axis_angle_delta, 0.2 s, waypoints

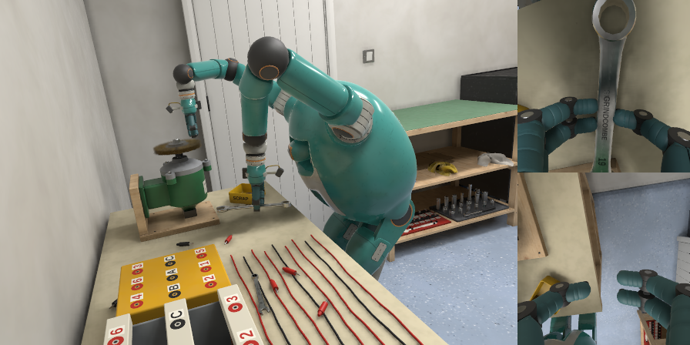R 469 -268 1017, 0 -1 -100, -9 -100 1, 27, tips 0 -23 130, 12 22 131, -12 22 131. L 349 105 830, 7 -3 -100, 34 94 -1, 14, tips 0 18 129, 12 -13 130, -12 -14 131. Base. Camera 614 1166 1282, -25 -92 -29, -95 29 -12

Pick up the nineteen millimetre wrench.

right position: 0.0 -0.1 -0.1; gripper: 2.8; thumb: 0.0 -0.1 0.0; index: 0.0 0.0 0.0; middle: 0.0 0.0 0.0
left position: -1.3 0.5 0.7; rotation: 0.37 -0.24 0.90 0.4; gripper: 0.1; thumb: 0.0 -0.8 -0.4; index: 0.0 0.6 -0.3; middle: 0.0 0.8 -0.4
base: 0.0 0.0 0.0
